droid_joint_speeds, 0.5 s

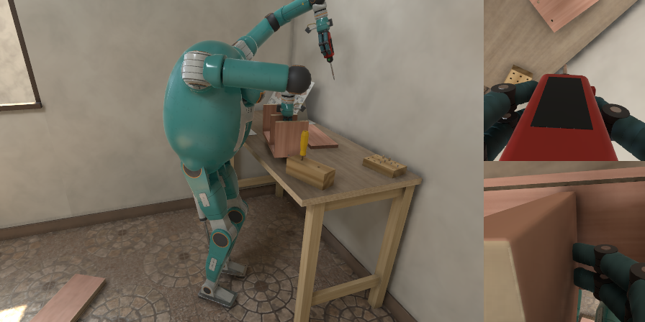R joints 95 14 -84 102 -96 73 -4, 273 136 885, -5 12 -99, 36 -92 -13, 11, tips 0 -16 145, 12 12 145, -12 12 146. L joints 131 94 -92 106 -71 93 115, 423 352 1228, 31 3 -95, 21 97 9, 35, tips 0 25 144, 12 -27 146, -12 -26 146. Torso joints 485. Base. Camera 453 -1186 1325, -26 88 -41, 96 28 1

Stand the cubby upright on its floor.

[-0.11, -0.08, -0.14, -0.10, -0.14, -0.08, -0.05, 1.00, 0.000, 0.001, -0.002, 0.000, 0.000, 0.000, 0.000, 0.000, 0.000, 0.00, 0.00, 0.00, 0.00, 0.00, 0.00, 0.00, 0.84, 0.000, 0.000, 0.000, 0.000, 0.000, 0.000, 0.000, 0.000, 0.000, 0.000, 0.000, 0.000, 0.000]
